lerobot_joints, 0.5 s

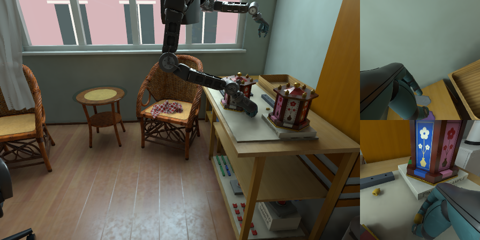R joints -12 13 -15 88 6 -31 54, 448 -177 808, 14 49 -86, 90 -43 -9, 8, tips 15 31 124, 15 65 125, 6 43 73, -10 40 65. L joints -19 79 15 100 54 -59 44, 501 595 1147, 0 0 -100, -87 -50 0, 14, tips 15 -26 124, 15 -68 126, 6 -44 74, -10 -40 66. Torso joints 553. Base. Camera 353 -1399 1375, -23 85 -47, 97 26 0
{"right_j1.pos": -12.5, "right_j2.pos": 13.2, "right_j3.pos": -14.6, "right_j4.pos": 88.4, "right_j5.pos": 5.9, "right_j6.pos": -31.2, "right_j7.pos": 54.0, "right_grip.pos": 8, "right_thumb_x.pos": 15.4, "right_thumb_y.pos": 31.2, "right_thumb_z.pos": 124.1, "right_index_x.pos": 15.0, "right_index_y.pos": 64.9, "right_index_z.pos": 125.4, "right_middle_x.pos": 6.3, "right_middle_y.pos": 43.5, "right_middle_z.pos": 73.3, "right_ring_x.pos": -10.0, "right_ring_y.pos": 40.3, "right_ring_z.pos": 65.3, "left_j1.pos": -18.7, "left_j2.pos": 78.7, "left_j3.pos": 14.6, "left_j4.pos": 99.8, "left_j5.pos": 53.7, "left_j6.pos": -59.1, "left_j7.pos": 44.3, "left_grip.pos": 15, "left_thumb_x.pos": 15.0, "left_thumb_y.pos": -26.3, "left_thumb_z.pos": 124.3, "left_index_x.pos": 15.4, "left_index_y.pos": -67.5, "left_index_z.pos": 125.6, "left_middle_x.pos": 6.3, "left_middle_y.pos": -43.9, "left_middle_z.pos": 74.2, "left_ring_x.pos": -9.9, "left_ring_y.pos": -39.9, "left_ring_z.pos": 65.8, "t1.pos": 552.7, "forward.pos": 0.0, "left.pos": 0.0, "turn_left.pos": 0.0}

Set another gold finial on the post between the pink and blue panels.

{"right_j1.pos": -13.8, "right_j2.pos": 15.1, "right_j3.pos": -14.3, "right_j4.pos": 90.7, "right_j5.pos": 7.8, "right_j6.pos": -32.3, "right_j7.pos": 53.7, "right_grip.pos": 0, "right_thumb_x.pos": 16.1, "right_thumb_y.pos": 43.3, "right_thumb_z.pos": 120.5, "right_index_x.pos": 17.4, "right_index_y.pos": 50.8, "right_index_z.pos": 121.3, "right_middle_x.pos": 6.3, "right_middle_y.pos": 43.6, "right_middle_z.pos": 67.4, "right_ring_x.pos": -9.9, "right_ring_y.pos": 40.3, "right_ring_z.pos": 59.4, "left_j1.pos": -18.6, "left_j2.pos": 78.8, "left_j3.pos": 14.5, "left_j4.pos": 99.9, "left_j5.pos": 53.7, "left_j6.pos": -59.1, "left_j7.pos": 44.4, "left_grip.pos": 14, "left_thumb_x.pos": 15.0, "left_thumb_y.pos": -25.8, "left_thumb_z.pos": 124.3, "left_index_x.pos": 15.3, "left_index_y.pos": -67.2, "left_index_z.pos": 125.6, "left_middle_x.pos": 6.1, "left_middle_y.pos": -43.6, "left_middle_z.pos": 73.7, "left_ring_x.pos": -9.9, "left_ring_y.pos": -39.9, "left_ring_z.pos": 65.9, "t1.pos": 552.6, "forward.pos": -0.1, "left.pos": 0.0, "turn_left.pos": 0.0}
